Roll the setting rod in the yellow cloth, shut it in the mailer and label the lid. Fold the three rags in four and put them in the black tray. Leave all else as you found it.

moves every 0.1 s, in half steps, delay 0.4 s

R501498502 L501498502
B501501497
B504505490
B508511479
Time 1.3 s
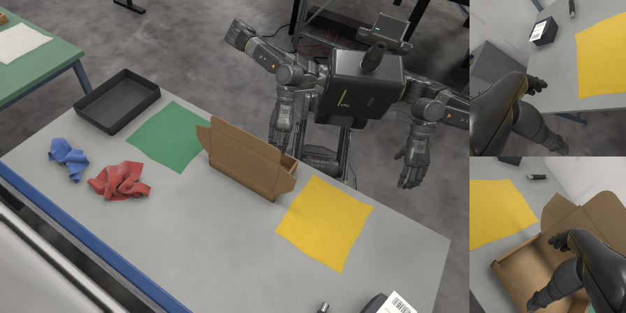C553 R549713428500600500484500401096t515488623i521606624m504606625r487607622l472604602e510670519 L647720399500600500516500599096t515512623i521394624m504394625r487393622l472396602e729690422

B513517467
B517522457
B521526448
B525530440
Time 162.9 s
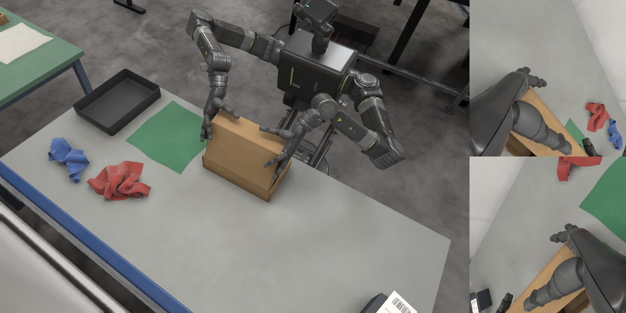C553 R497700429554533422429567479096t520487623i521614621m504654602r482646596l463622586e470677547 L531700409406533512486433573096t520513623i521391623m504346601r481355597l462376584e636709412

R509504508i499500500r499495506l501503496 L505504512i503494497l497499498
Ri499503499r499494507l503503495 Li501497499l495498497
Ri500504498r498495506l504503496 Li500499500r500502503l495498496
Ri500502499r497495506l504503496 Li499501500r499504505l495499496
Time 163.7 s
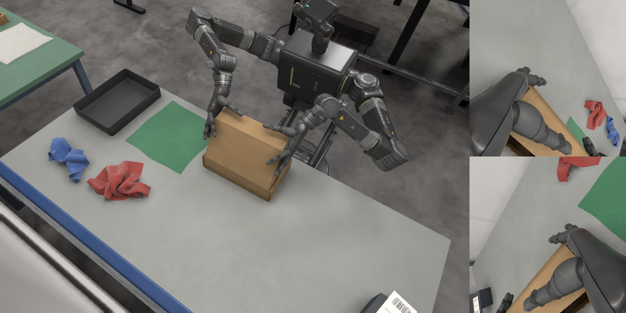C553 R500702434552530420427563475096t520487623i521609623m504654602r483645597l462629578e469678552 L533703413405530511489437577096t520513623i522388622m504346601r484355597l459375582e641713412

Ri500502499r493501497l493495506 Li500501501r494500499l506499499
R506500500i500501500r495503495l496494507 Li500499500r495497495l503504506
Ri500501500r500503495l501497505 Lr496497495l500505507
Rr506500500l506499503 Lr500497496l497507509
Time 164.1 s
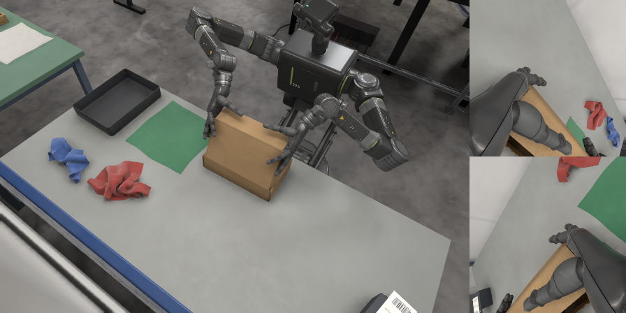C553 R500702434552530420426563475096t520487623i521610622m504654602r482645597l460628578e469678552 L534702413405530511489437577096t520513623i522390622m504346601r482355597l459372579e641713412

R504498502499500498500r506497504l509499502 Lr504501502l495507508
Rl509500500 Li499498499r505503504l494507507
Rr501498504l507504495 Li499497499l495507507
Ri500502499r500498504l504504495 Li499496498r502502503l497505505
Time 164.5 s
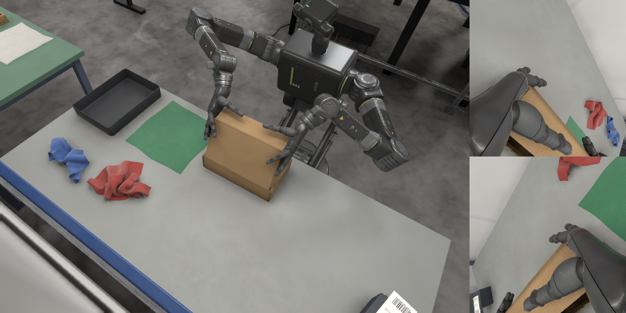C553 R500703434553529420427564475096t520487623i521611622m504654602r477649592l457624583e469678552 L533703413405530511489436576096t520513623i522390623m504346601r477352593l463374581e641713412

Ri500504498r501496505l499503496 Li500495498l502502504
Ri500506497r501495506l492501497 Li501500500l506499501
Rr500498502l491501497 Li501502501r500501500l507497498
R504498502i499506497r500498502l491501497 L501498502i500504502r499498496l507496495
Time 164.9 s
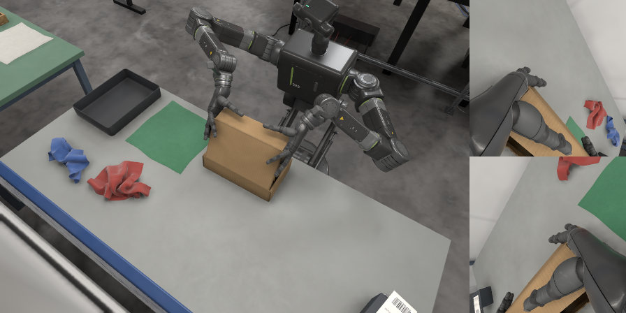C553 R500703434553529420427564475096t520487623i522610623m504654602r482647595l466626582e469679552 L533703413405530512490436577096t520513623i521389622m504346601r482354596l458379587e641713412

R507500505i499505497r500499500l491500497 L502500506500500503500i500503501r499497495l507496495
R509502511497500500500r500498501l493500498 L506502510i499503501r499499498l503497495
R511506517496500501500r499496504l498499500 L509504516498500504500r500502503l498497496e511502501
R514510520494500500500i501503499r499495506l504500501 L511508519495500504500i499500500l491499497
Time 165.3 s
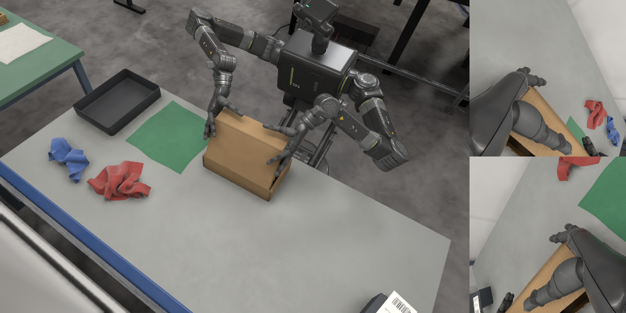C553 R500703434553529420427564475096t520487623i522612622m504654602r482646596l460628579e469679552 L533703413405530511489436576096t520513623i522389622m504346601r483354597l463377586e641713412

R514512520i501501499r498496505l510498505e493516514 L512512521i499500500l491499497
R514514520497500500500i501498501r497496505l511495508 L511514519498500504500i499501501r501503504l491499497
R513516518496498501500i500496502r495496505l511494508 L510514518498502504500i500502501r501505506l491499497
R514516517i500496502r494496505l508493508 L510516518r500505506l492499497
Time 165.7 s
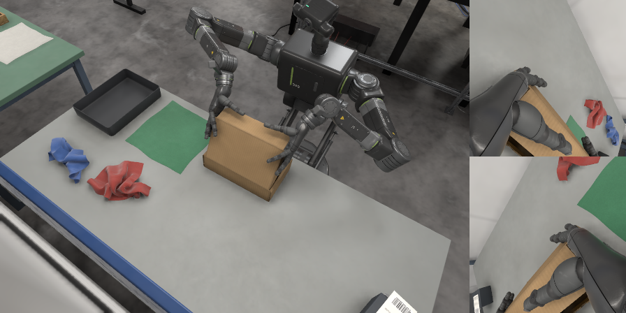C553 R501704436553528420426562474096t520487623i521613621m504654602r483646595l454628577e468679554 L535704415405528511490437577096t520513623i521392623m504346601r482353595l467373581e642713412

R513516515497498500500i500498501r494496505l504494507 L510518518498502504500i501498499r498506507l497499497
R514516517496498501500i500498501r496496504l497495506 L510518521498502504500i501494497r495507507l504501502
R511516517496498501500r499499501l493497503 L510518521498504504500i502491496r491507508l509500503
R511516517494498500500i500499500r502504495l491501499 L508518519498502504500i501493497r491507507l506500501
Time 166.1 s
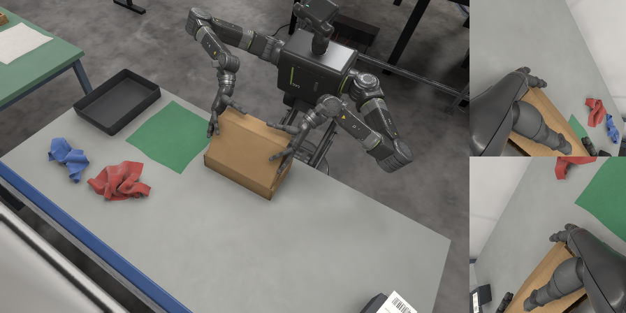C553 R503707440553527419426561472096t520487623i522612622m504654602r482645598l466624584e467682557 L537706419404527511492439579096t520513623i521393624m504346601r484354596l455373579e645715412

R513516518i500501500r505505495l490504495 L510518521498502504500i500497498r491507507l503500500
R513516518494498500500r507504495l490505492 L510518521i499501500r491500498l501502503
R511516517496498501500r507504494l495502496 L510516518500502506500r494496495l501503504
R511518517496498501500i500502499m499498501r504504494l501503496 L509518516500502506500r499496495
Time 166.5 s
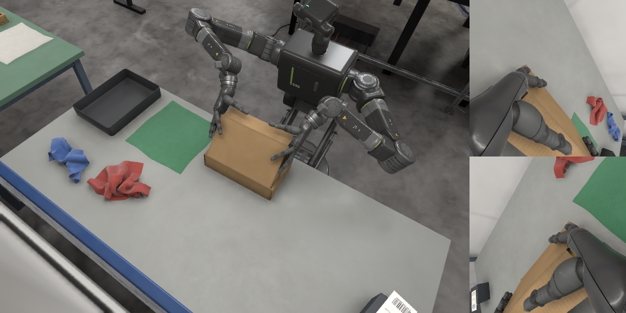C553 R505710443553526419425558469096t520487623i522609623m504654602r480643600l464619589e467684560 L539710422404526511494442581096t520513623i522390622m504346601r483355597l460374582e648717413

R510518515497498500500i499502499m497499501r498500500l507504495 L510518515498502504500i500497499r507495495l500501501
R510518515497498500500i499501500m495498502r495496505l507504495 L510516515497502503500i500494497r510495495
R509514514498498501500i499497501m494496504l507504494 L509512514r510496494
R506510510498498501500i499494502m495494506l505503495 L506508508498502501500i500494497r505496495l499501500
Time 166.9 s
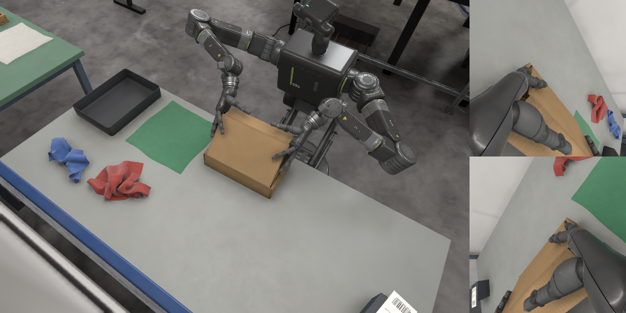C553 R507713447554524419424556467096t520487623i522610622m506655601r487648593l455624583e466687563 L541714425404524511495443582096t520513623i521393624m504346601r476356598l462376585e650720413

Rm497494507r497496505l499500499 L505504503r499502503
Ri499502499m500495506r496495506l496498502 Lr496504505
R506500500i500506498m502496505r496494506 Li500494497r496504505l499501501
Ri501506498m504497504 L501498502l500502504
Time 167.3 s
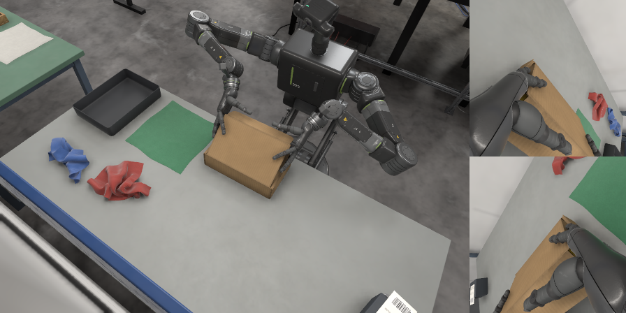C553 R508717449554524419424554465096t520487623i521608623m502654601r484646595l464628579e465689565 L543717428403523512497445584096t520513623i522391623m504346601r487352593l462376584e653722414

Ri501506498m505499502r497497502l498501498 Lr497501501l500503504
Ri502506497m505501499r499499501 Li499494497r497502502
Ri501506498m504503496r500501499 Lr499501501l501503503
Ri501506497m502504494r502502498 Li500494497l501501501
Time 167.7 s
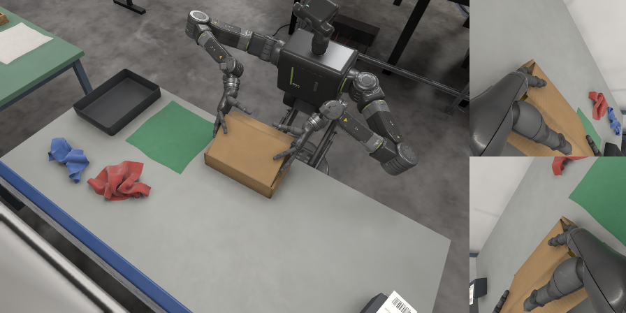C553 R508717450554524419423554465096t520487623i521605624m503652604r481643599l462625584e465690566 L543717428404523512498446584096t520513623i522390622m504346601r484354596l461377584e654723415

Ri499506497m499504494r503502498 Lr502500500l501499499
R503498500499500498500i498503498m495504494r504501499l499503496 Li501498499r501500500l501498498
Ri497498501m492504494r503500501 L503496500500500500500t495495502i500512505m500532521r505534522l506510511
Ri496495502r502498503l499503496 L509488495497504497500t495494501i499513505m500552524r505543524l510522519
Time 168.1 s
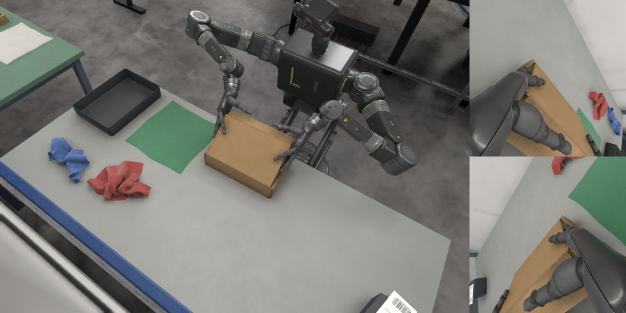C553 R508717450554524419424554465096t520487623i523611622m507653603r481645597l461624584e465690565 L543717428404524512498446584096t520513623i521387621m504346601r481355598l462378587e653723415

Rm499504494r499496505l499501498 L515476490494508492500r505540521e521472500
R506498500i497494502m503504494r496495506l500499501 L518462490491514489500t499494500
Ri499494502m507504494r495496504 L516458491490518488500t500496500i500505500r501511502
Ri500494502m510504494r494498502 L509460495487522488500i500505500r501508501l500504502
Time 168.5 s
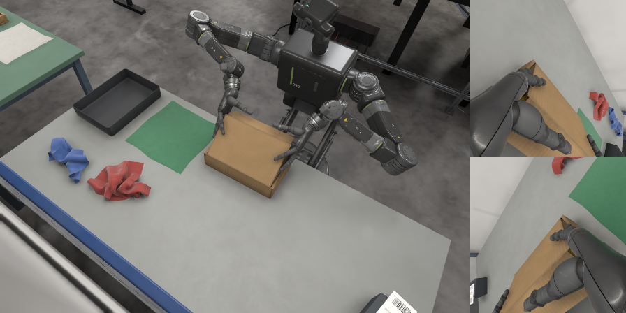C553 R508717450554524419424554465096t520487623i522614621m502656599r485648595l461627581e465690565 L544718427404525512497446584096t518510624i522392623m503356610r484367608l465381591e653723415

Ri502494503m507502497r494499501 L500466500486524483500t500499500m502505502
Ri503494503m499497504r496498501l499503496 L497474503485522482500t500496501i500502500m500502500l500503502
Ri503494502m495495507r500500499 L497478503485520482500t500486502i500507501m500504500
Ri502502499m495495507r505502497l499503496 L497480503485520482500t500501500i501500500m500503500l501500500
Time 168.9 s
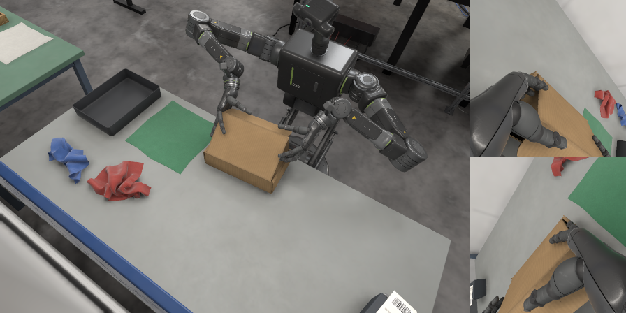C553 R508717450553524419423554465096t520487623i520607623m505660594r482646596l461624584e465689566 L548712425408534518499451587091t515504624i521401626m503394625r486395620l472399604e658717415

Ri500511496m497496506r509498502l500501499 L497480503486520480500t500504499i500498500m500505500l499500500
Ri497508497m499497504r511494507 L497482505486520480500t500502499i500499499m500501500l500499500
Ri494506497m499495505r510493508 L495484507485520479500t500503499i500499499
Ri493507496m499498502r505496506l500499502 L492488506485520479500i500499500m500502500
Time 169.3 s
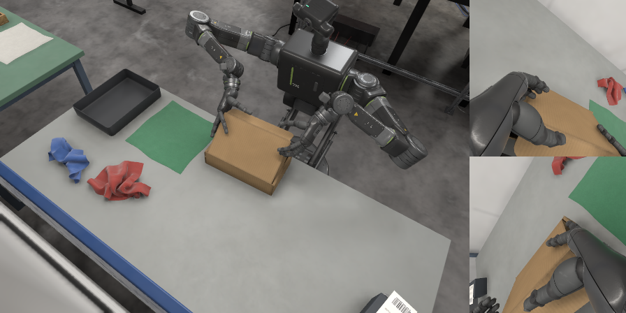C553 R508717450554524419424554465096t520487623i523598627m506657597r478647594l461626581e465690565 L547707425417549528507460591078t515496626i521407626m504399625r488403622l472403606e656711414

Ri494512494m498497503r500496505l500498502 L491490505485520482500i500498500
Ri497506497m499498502r492496505 L491494505485520482500
Ri501497501m500499501r490495505l500500499 L490498506486520480500
Ri505494503m501499501r490495505l499503496 L488498510486520480500
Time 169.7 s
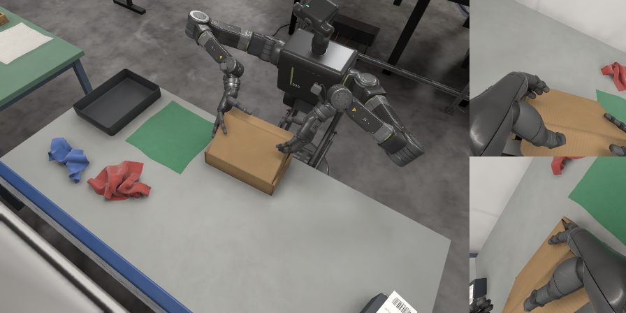C553 R508717450554524419424554465096t520487623i520606624m505654601r488646596l461627580e465690565 L546705426430563533515468594082t515500625i521405625m504401625r488403622l473403606e650706413

Ri508494503m503500501r490496503l499503496 L483500511486520480500
Ri507494503m502500500r492497502l499503496 L480502514485520482500
Ri504494502m500501499r497500499l500499500 L479504515485520482500e459476503
Ri499494502r504504496 L477504516486520480500e455472506
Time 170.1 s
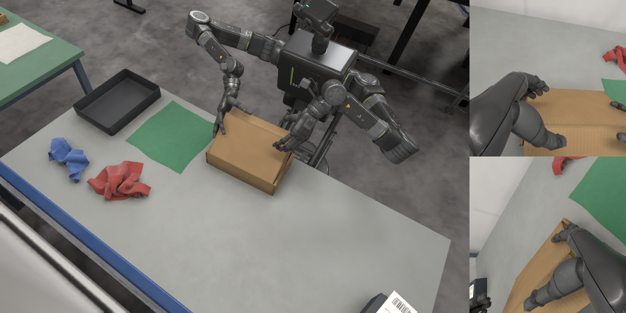C553 R508717450554524419423554465096t520487623i518611621m503653602r483644598l462624585e465689565 L544705427445576535525475593084t515502624i521404625m504403625r488403622l473404607e644702412

Ri494495502r510506494l501498503 L477506516486520480500
Ri493495502r509504496l501498503 L477508516485520482500
Ri493498501r504500500 L479508515485520482500
Ri493507497r499498502 L479508515486520480500
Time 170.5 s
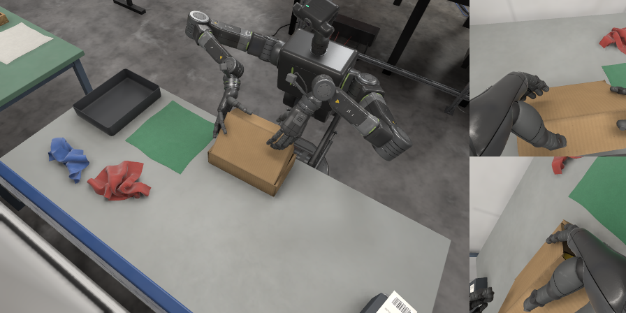C553 R508717450554524419424554465096t520487623i526604625m505653602r475642599l461626582e465690565 L540706430462586534536480591084t515502624i521404625m504403625r488403622l473404607e635697413

Ri495512495 L479510515485520479500
Ri499510496 L480512514485520482500
Ri505510496 L482516515485520482500
Ri509509496 L482522515486518480500
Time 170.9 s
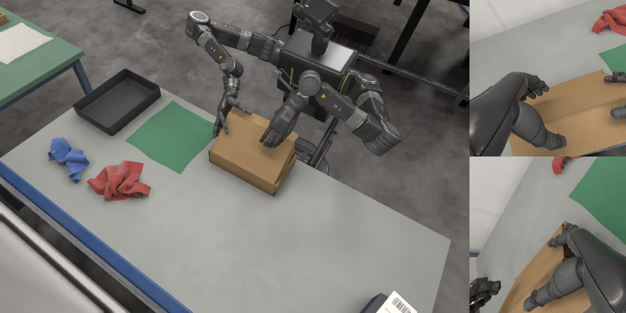C553 R508717450554523419424555465096t520487623i519600626m504654602r484646596l462623585e465690565 L536708433480594529546484587084t515502624i521404625m504403625r488403622l473404607e626693414

Ri509508496 L482528515486518480500
Ri508501500 L488532510487516485500
Ri502496502 L495534507491512489500
Ri497495502 L500532503
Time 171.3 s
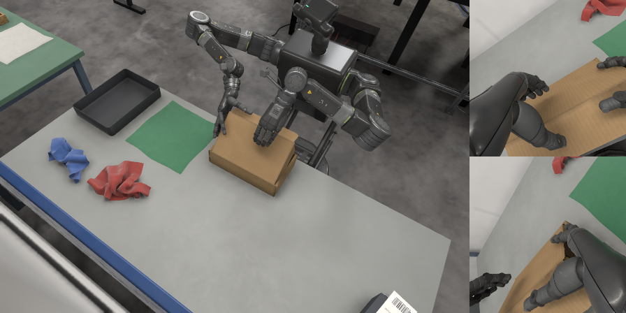C553 R509717450554523419424555464096t520487623i519613621m504654602r483645597l462623585e465690565 L532712436497598520556485581084t515502624i521404625m504403625r488403622l473404607e617690417

Ri494495502 L503526500
hold
Ri498498501 L503504500t501497501
Ri499498501 Lt500496501
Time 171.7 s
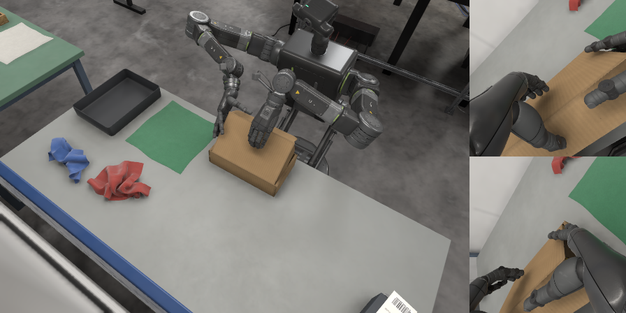C553 R508717450554523419424555465096t520487623i527614621m504654602r483645597l462623585e465690565 L530719437509599513563484576086t514504624i521404625m504403625r488403622l473404607e610690419

Ri499499500 Lt500495501
R500496503i500501500 L503500500498500501500t500496501i500503500m500503500r500503500l499503501
R489488509501498504500 L504502502t500497501i500509500m500509500r500509500l500508503
R476480518502494509500i500499500 L504506505497500503500i500512500m500512500r500512500l500511502
R464474525503490513500i500499500 L506510508t500498500i500511500m500512500r500512500l500505501
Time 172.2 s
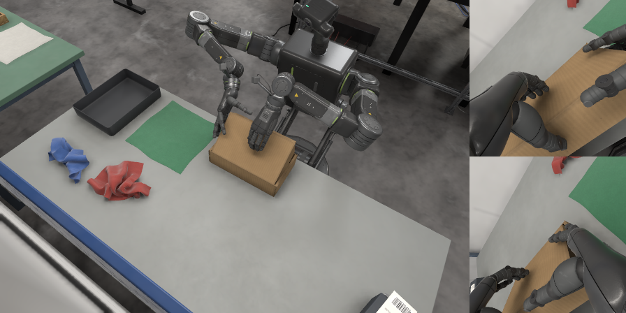C553 R508717450554523419424555465096t520487623i522610623m504654602r483645597l462623585e465690565 L530721437510599513563484576087t515506624i521404625m504403625r488403622l473404607e610692418

R459470529505486519500 L506512508497500505500t500492501i500499500m500498500r500502500l499498499
R459470526506484523500i500499501 L505512503492500509500t500490501i500497500e512504495
R467472523508482525500i500498501 L504514502488500510500t501486501i500501500m500499500r500499500l500499500e510500497
R471476519509480526500i500499501 L502512496486498512500m500502500r500503500l500503500
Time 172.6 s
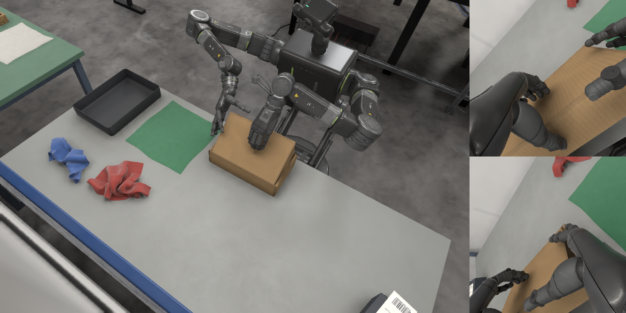C553 R506716451555525420423553464096t520487623i522610622m504654602r483645597l462623585e466690569 L530722438509599512563485576079t515505624i521412625m504411625r488410622l473412610e610692418

R474478519508480528500i500502499 L500512494486498512500
R476478518508480528500 L499512493485500513500
R477480519508480528500 L500512494485500513500t501491501i500503500m500502500l500501500
R478482521508480528500 L502510496489500512500i500504500r500502500l500502500
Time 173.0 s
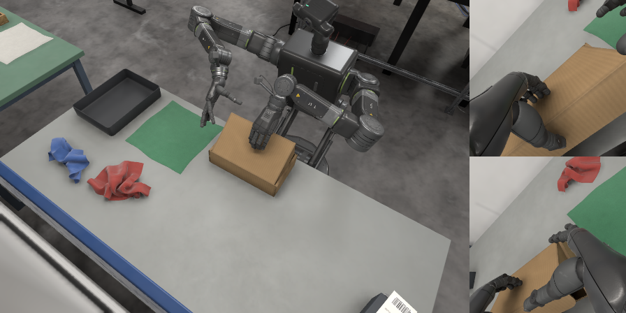C553 R497710457559537428420543457096t520487623i522609623m504654602r483645597l462623585e467690577 L530725438505600506564492577076t514502624i521412625m504410625r488413622l472411609e612692417

R477486522508480528500 L502508496494500508500t500492500m500502500
R474488522508480528500i500499500 L502504499495500504500m500502500r500502500l500502500
R472490523508480528500e500508503
R472490523508480528500i500499501 Lr500501500
